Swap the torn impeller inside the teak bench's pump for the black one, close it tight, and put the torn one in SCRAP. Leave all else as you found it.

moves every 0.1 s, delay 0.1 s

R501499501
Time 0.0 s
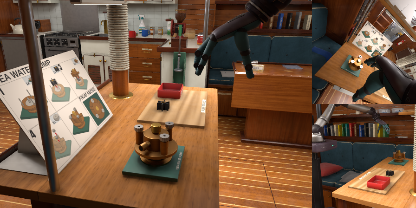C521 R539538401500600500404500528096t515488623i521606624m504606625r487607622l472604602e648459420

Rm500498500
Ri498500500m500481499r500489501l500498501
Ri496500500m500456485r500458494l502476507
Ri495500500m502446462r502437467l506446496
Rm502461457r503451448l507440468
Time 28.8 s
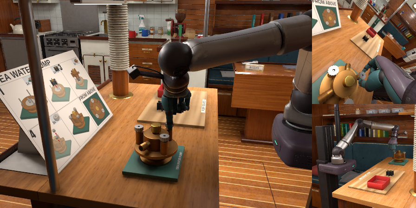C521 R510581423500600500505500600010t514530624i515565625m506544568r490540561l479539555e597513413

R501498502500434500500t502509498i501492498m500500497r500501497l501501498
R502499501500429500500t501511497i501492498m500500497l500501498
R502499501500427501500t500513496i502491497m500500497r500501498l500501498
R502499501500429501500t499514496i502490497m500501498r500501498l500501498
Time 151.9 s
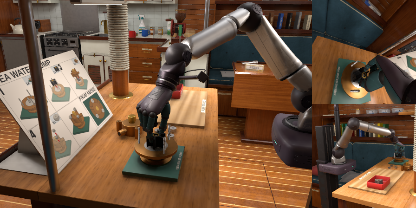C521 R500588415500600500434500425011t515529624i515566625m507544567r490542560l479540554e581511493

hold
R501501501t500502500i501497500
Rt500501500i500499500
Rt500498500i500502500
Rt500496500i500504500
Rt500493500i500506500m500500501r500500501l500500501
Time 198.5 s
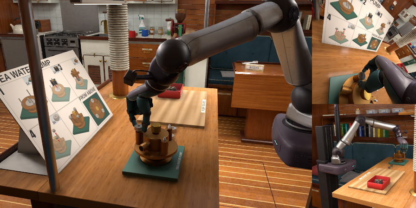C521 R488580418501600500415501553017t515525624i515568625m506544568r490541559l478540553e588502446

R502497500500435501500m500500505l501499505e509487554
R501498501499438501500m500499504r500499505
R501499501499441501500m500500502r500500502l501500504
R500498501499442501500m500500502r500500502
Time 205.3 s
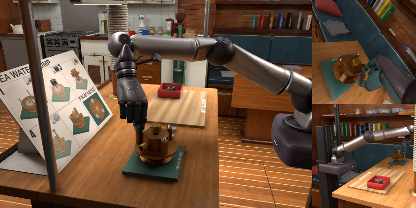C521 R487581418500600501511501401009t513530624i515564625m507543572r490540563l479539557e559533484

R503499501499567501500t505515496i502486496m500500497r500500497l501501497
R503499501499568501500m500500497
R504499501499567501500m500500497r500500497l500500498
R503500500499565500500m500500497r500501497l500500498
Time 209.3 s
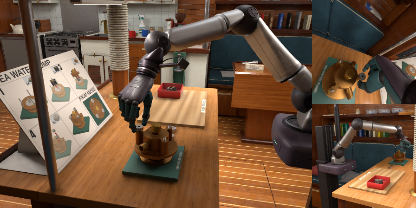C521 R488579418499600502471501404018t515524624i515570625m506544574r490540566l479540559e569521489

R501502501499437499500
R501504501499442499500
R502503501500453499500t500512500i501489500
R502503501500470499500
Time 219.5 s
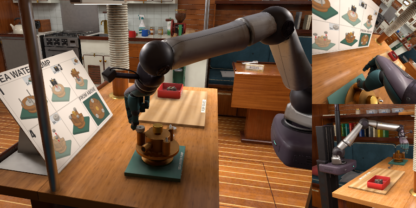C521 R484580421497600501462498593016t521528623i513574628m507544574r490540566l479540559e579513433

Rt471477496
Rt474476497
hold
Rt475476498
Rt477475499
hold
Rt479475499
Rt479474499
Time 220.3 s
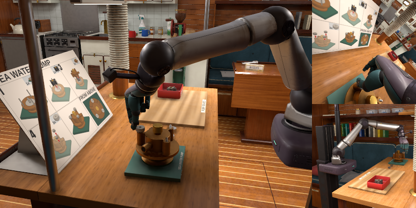C521 R484580421497600501462498593016t523528623i513574628m507544574r490540566l479540559e579513433

Rt478474499
hold
hold
hold
Rt478475500
hold
Rt478476500
Rt477476499
hold
Rt477476499
hold
Rt477477500
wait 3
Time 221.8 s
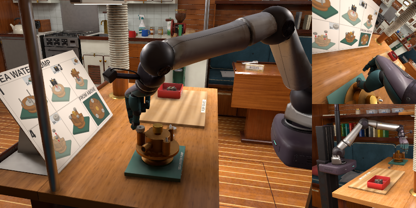C521 R484580421497600501462498592015t522529622i513574628m507544574r490540566l479540559e579513433

hold
hold
hold
Rt476476499
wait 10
R516504490500477497500
R522504484500457497500
R524503484500441497500t476476500
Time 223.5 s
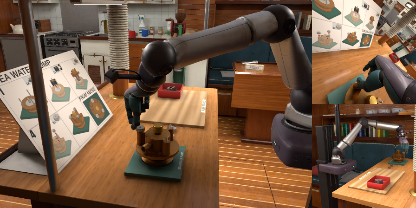C521 R485580419498600500445499584012t524532621i513574628m507544574r490540566l479540559e583509435

R521502490501437498500t476473501
R506500500501437500500t499500501
R502502503501441500500t502499501i500488500
R503502506501456500500t499508500i500486499
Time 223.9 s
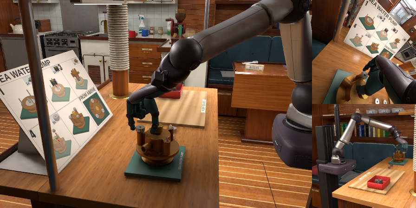C521 R490580414500600500403500526030t520513625i514572628m507544574r490540566l479540559e592499448

R502501508501474501500t494511500
Rt490512500i500494499
Rt491509500i500496499
Rt496509500i500496499
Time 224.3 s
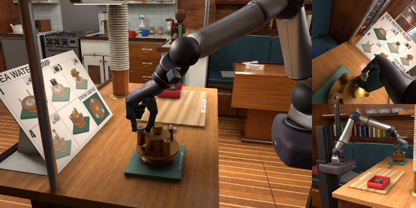C521 R489580415499600500400499504011t516528624i515563628m507544574r490540566l479540559e593498453

Rt499503499i502482496m499500499
Rt500504500i501492498m499500500
Rt499506500i501494497
Rt499508500i501494496
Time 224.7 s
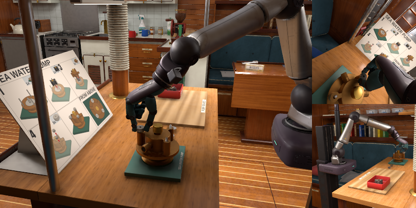C521 R489580415499600500400499504007t516531625i515564628m506544574r490540566l479540559e593498454

Rt499508499i501493495
Rt499507499
R502500503500502500500t499508498
R502500503500511500500t500517494i502481495m500500498r500500498l500500499
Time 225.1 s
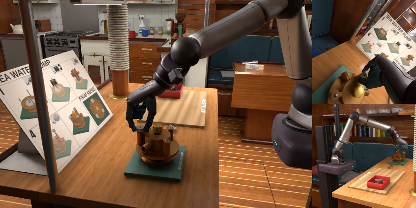C521 R490581416499600500400499504006t516534625i515566626m506544574r490540566l479540559e593498454

R502500503500521500500t502526489i505471490m501500497r500500497l500500497
R501500503500529500500t503529487i506466487r500500497
R501499504501532500500t502527488i506466486m500500497r500500497l501500498
R502499505501533500500i506467486m500500497r500500497l501501498
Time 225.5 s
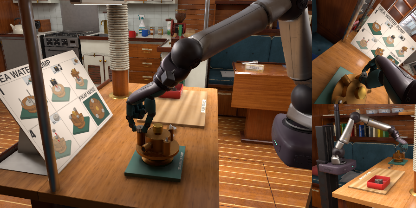C521 R489581415499600499405500531003t517537624i515565626m507544571r490540563l479540556e593499447

R503499505501533500500m500500497r500500497l501501498
R503500504500533500500m500500497r500500497l500500498
R503500504501533499500m500500497r500500497l500500498e484517479
R504500505501534499500
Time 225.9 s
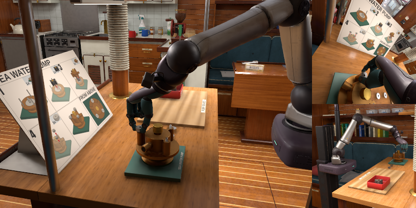C521 R489581415499600499423500564003t517537625i517566627m507544567r490540559l479540553e589504439

R504500505501534499500m500500497r500501498l500501498
R505500505500534499500
R506500504500532499500
R506500504501526499500m500501498r499501499l500501499
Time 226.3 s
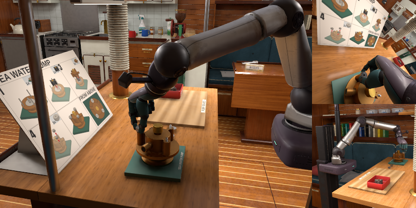C521 R488581415499600499453500588003t517536625i518565626m507544564r490541557l479541552e583510433

R507500504501520499500
R502498501500497500500t502528487r500501499
hold
Rr500502499
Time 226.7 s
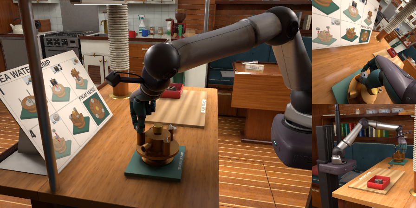C521 R488581415498600499459500591004t515536625i517565626m507545563r490542556l478542551e582512431

hold
hold
R501499501500500500500
hold
hold
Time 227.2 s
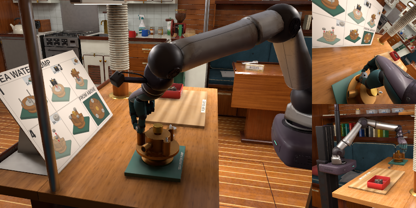C521 R488581415498600499457500590003t515536624i517564626m507545563r490543556l478542551e582512431

R502499501
R501499501
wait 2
R502499501
Rt503526488i504470487
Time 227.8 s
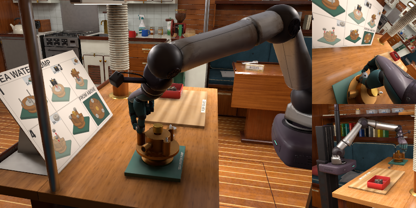C521 R487581415498600499457500590003t515537624i516564626m507545563r490543556l478542551e581513431

Rt501513496i501485496
Rt500499500i500501500
Rt500498500i500502500
Rt500496500i500504500
Rt500487500i500510499m500499503r500498502l500499502
Rt500487500i499509499m500499506r500499504l500499503
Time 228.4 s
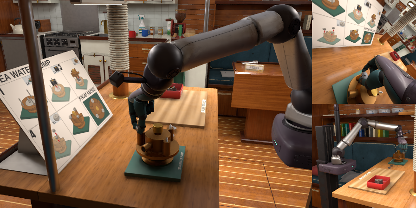C521 R488581415498600499457500590012t515530625i516570626m507545563r490543556l478542551e581513431

Rt500491500i499503499m500500506r500498507l501498506
Rt500497500i499498500m500500506l500499504
Rm500500505r500500504l500500503
Ri500498500m500499504r500500502l500500502
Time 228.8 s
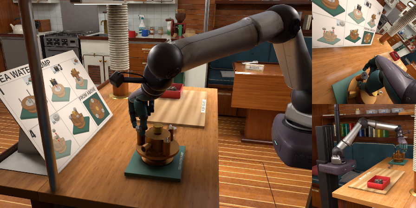C521 R488581415498600499457500590022t515521625i515573626m507544571r490541563l478540557e581513431

Rt500501500m500500502r500500502
Rm500500502
Rr500500502l500500501
Rr500499501
R503499504500488500500l501499501
R507498510500470500500
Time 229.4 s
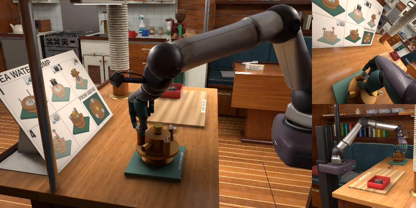C521 R488581415498600499457500590021t515522625i515572625m507543574r490540566l478540559e582512432

R508497512501453500500
R507496509501444501500
R504498503501441501500
R502499500500441501500t500502500i500499500
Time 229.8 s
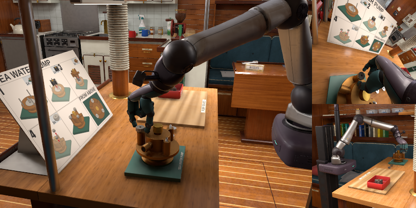C521 R489580418499600499412499548019t516523625i515572625m507543574r490540566l479539559e592501444

R502500500500452501500t499512500i500488500
R502501501500469501500t498511500
Rt500505500i501489500
Rt500501499i501495499
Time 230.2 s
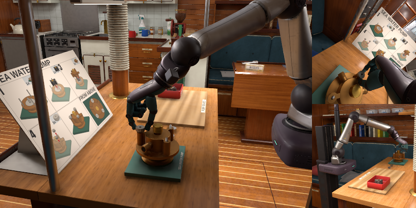C521 R489581418499600500400499507008t515532625i515566626m507544574r490540566l479539559e594498454

Rt501512496i502485495m500500498r500500499l500500499
R502500500t502523491i504475490m500500497r500500497l500500497
Rt503528488i506470487m500500497
Rt503527489m500500497r500500497l501500497
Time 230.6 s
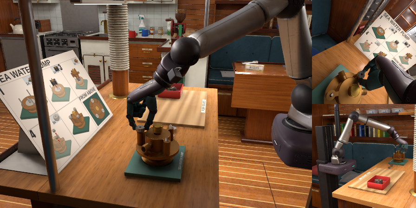C521 R489581418499600499400499505006t515533624i515564626m507544572r490540564l479539557e594498454

R502499499500506500500m500500497r500500497
R501499499499516500500m500500497r500500497l501501498
R501499498499526500500m500500497r500500497l500500498
R501499498499531500500
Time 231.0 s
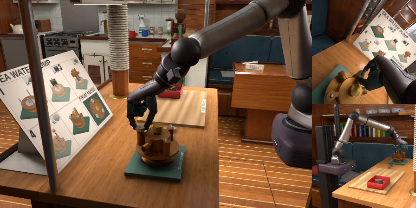C521 R489581418499600499402499520005t514534624i515563625m507544568r490540560l479540554e594498450

R501498498500532500500i505473488m500500497r500501497l500500498
R501498499500533500500
R501498499500533500500t508525489m500500497l500501499
R501498499499533500500
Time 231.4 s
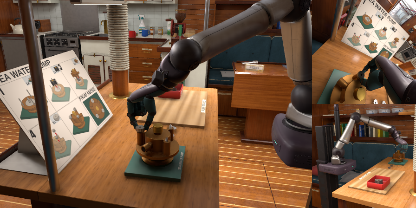C521 R489581418499600499414499551004t510534623i517562625m507544565r491541557l479540552e591501442

R501498499499533500500t511525490m500501498r499501499l500501499
R501498499499533500500
R501498499500533500500t515525490r500501499l500501499e480521481
R500498496499532501500t509523490i503477489r500502499
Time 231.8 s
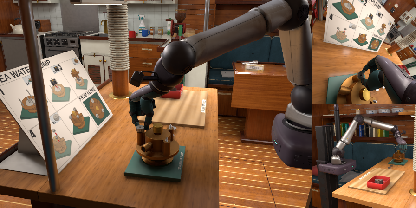C521 R490581419499600499440500580000t508538622i517557624m507545563r490541557l478541551e586507435

R499498496499533500500
R499498496499533500500
R499497496499533500500
R499497496499533500500
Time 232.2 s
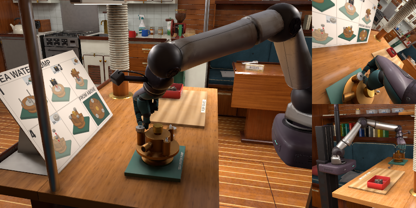C521 R490581419499600499474500597000t505544619i517556623m507545563r490543556l478542551e579516430

R500497496499526500500
R501498496500516500500t510508498i503479491
hold
hold
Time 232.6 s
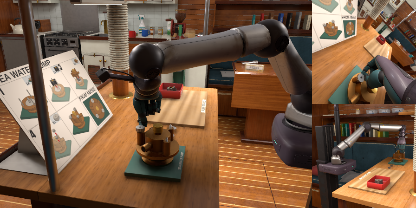C521 R490581419499600500502500600000t507552617i518554624m507545563r490543556l478542551e573522427

R500498496499500501500t510508497i502479489
Rt510504499i501483492
Rt509500501i500487494
R501499500500500500500t509497503i499490496
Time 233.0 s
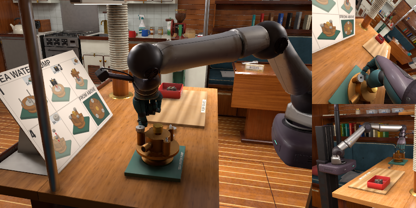C521 R490581419499600500503500600000t507552617i520554624m507545563r490543556l478542551e573522427

hold
hold
Rt509499501
Ri502489496
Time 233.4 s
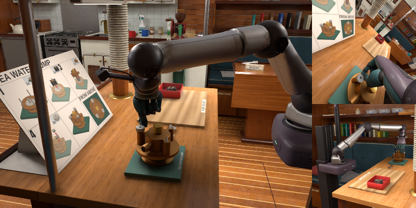C521 R490581419499600500502500600000t507551618i517554624m507545563r490543556l478542551e573522428

R501499501
hold
Ri501490496
hold
hold
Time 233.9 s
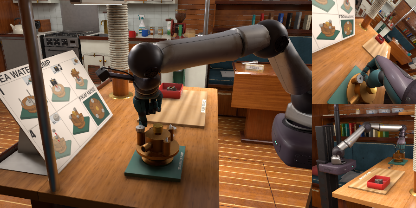C521 R490581420499600500502500600000t508550619i518552624m507545563r490543556l478542551e574522428

Ri501492497
R501499501500500500500
Rt507499500
Ri502493497
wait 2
Rt505499501
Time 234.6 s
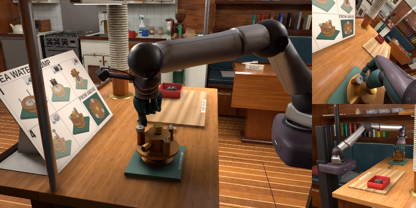C521 R490581420500600500502500600000t510549618i520551623m507545563r490543556l478542551e574522428

Rt504493502i499500500m500499502r500499502l500499501
Rt504480504i498513502m499499506r500499503l501498505
Rt504472505i497522503m499499510r500498508
Rt505470506i498520503m500499508r500499505
Rt506469506i498511501m500500505l500500502
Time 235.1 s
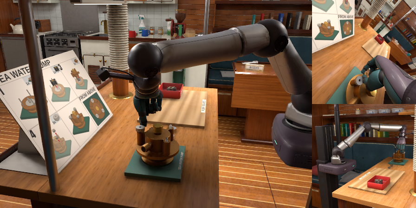C521 R490581422500600500503500600001t510541618i517572627m506543573r490541563l479540556e574521428

Rt508467507i499503500r500500502l500500502
Rt510465506i499500499
Rt511462506r500500502l500500502
Rt513463505r500500502
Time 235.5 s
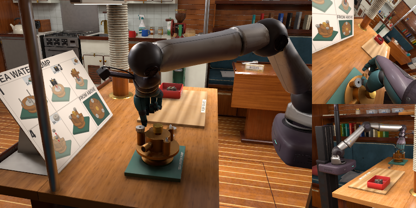C521 R491580423500600501503499600005t510538619i516572626m506544574r490541564l478539558e574521429

Rt515462505
Rt516462504i499499500l501500501
Rt518461503
Rt518461502
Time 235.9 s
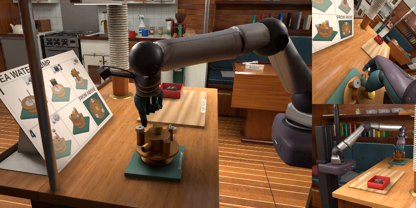C521 R491580423500600501502499600009t513534621i515572626m506544574r490541566l479539559e574521429

Rt519460502
Rt519460501
Rt519459500
R498502488t518458499
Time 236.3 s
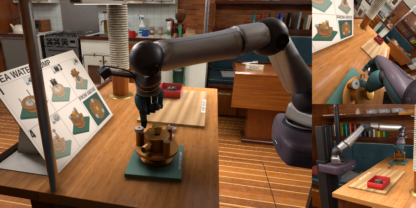C521 R491580423500600501502499600012t514531623i515572626m506544574r490541566l479539559e574521429

Rt517458499
hold
Rt515460498
Rt515461498
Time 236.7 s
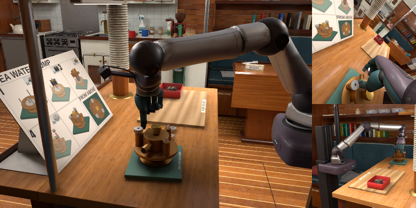C521 R491580423500600501502499600016t515527624i515572626m506544574r490541566l479539559e574521429

Rt514463498
Rt513463498
R498503487499494501500t512464499
R497503483499475502500t511465499
R497503480499455502500t510466499
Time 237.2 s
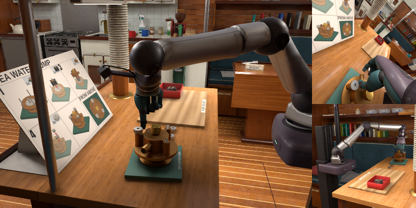C521 R490580423499600501494499600015t514528624i515572626m506544574r490541566l479539559e576519429

R498502481499441501500t510466499
R501501483500436500500t510466500
R502500487500436501500t510473499
R502498500501437502500t496513501
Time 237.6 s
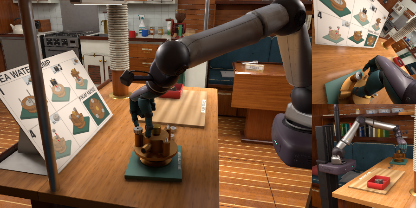C521 R489581417500600499430500571046t523497624i515572626m506544574r490541566l479539559e588505437

R502498503500436502500t492523501
R502500502501442502500t492508500i500490500
R501500507501460502500t488509500i501486500
R501501510501478501500t484509500i501497499
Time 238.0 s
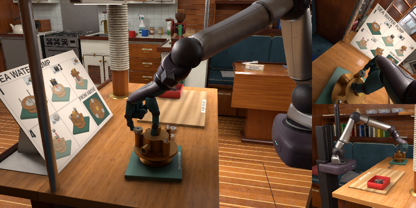C521 R489580415499600499401499513033t536509624i514571627m506544574r490541566l479539559e594498450

R502501510t479510501i501499498
Rt476510501
Rt477510501
Rt477511501i501497499
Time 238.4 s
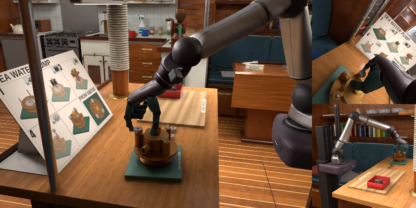C521 R490580415498600499400498506030t538515623i515575626m506544574r490541566l479539559e594498452

Ri501498500
Rt477511501i500498500
Rt477511501i500498500
Rt478510501
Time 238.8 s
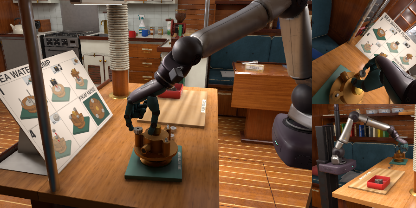C521 R489580417498600500400498507014t524530624i515574626m506544574r490541566l479539559e594497453

Rt491498500i500496499
Rt499507498i501487498m500500498r500500499l500500499
Rt500503500i500494500m500500501r500499500l500499500
Ri500490501m500500501
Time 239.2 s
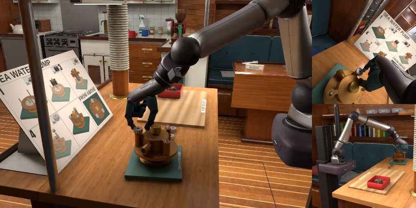C521 R489581418499600499400499505007t516533624i515567625m506543574r490540566l479539559e594497453

Rt499500501i499503500m500500501l500500501
Rt499502500
R501499500500502500500i501493498
R501499501500511500500t501512496i503480496m500500498r500501498l500500498
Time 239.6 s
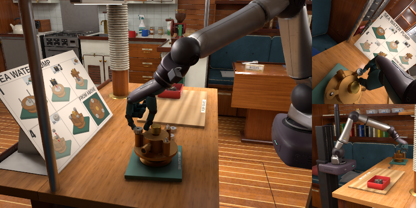C521 R489581418499600499400499506006t515534624i515567625m506543574r490540566l479539560e594497453

R501499501499521500500t503521492i505471491m500500497r500500497
R503499500499529500500t503522490i505471488m500500497r500500497l501500497
R503499497499531500500i502477489m500500497r500500497
R503498495500532500500t502510495m500500497r500500497l501501497e492510476
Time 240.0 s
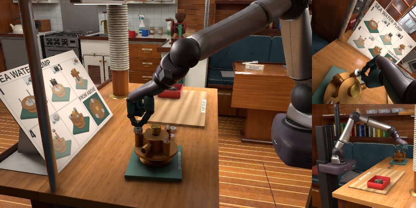C521 R489581419499600499408499538000t514550618i518554624m506544570r490540562l479539556e594499446

R502499497500532500500m500500497r500500497
R502499497499532500500t504510495i502478489m500500497r500500497l500500498
R502499498499532500500t502493504i498499499m500500505r500500505l500499504
R502499498499533500500t504502500i500489495m500500503r500501503l500500503
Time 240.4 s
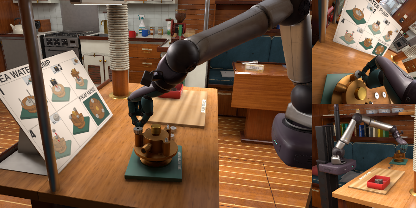C521 R489581418498600499425500566000t512548619i518554624m506543569r491540561l479539555e590503439

R502499499500533500500t503495503i499497499m500500505r500500504l500500504
R502499500500533500500t505505499i502488496m500500499r499501499l500501499
R501499500500532500500t506512495i504481491m500500497r500500497l500500498
R501500499500532499500t503490504i499503501m500500502r500500502l500500502
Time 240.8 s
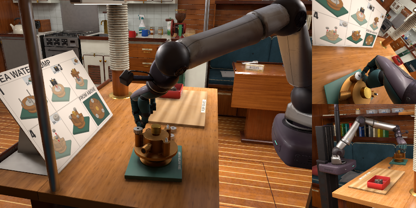C521 R489581418498600499456500590000t511547620i516554624m506543571r490541562l479540557e584510432

R501500500499532499500t504489504m500500502r500499503l500500502
R501500500499533499500m500500502r500500502l500500502
R501500499499531500500t506489504m500500502r500500501
R501501498500522500500t507488504
